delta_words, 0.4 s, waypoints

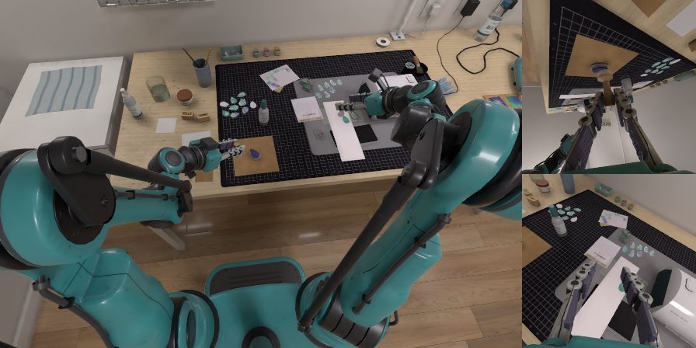R 279 608 600, -41 67 62, 83 0 56, 49. L -78 654 460, 55 57 61, -74 -1 68, 20. Camera 1513, 0 87 48, 100 0 0

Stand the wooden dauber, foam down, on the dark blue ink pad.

R right 0 L right 30 down 12 away 6 tipnear 1 cw 2 close 20
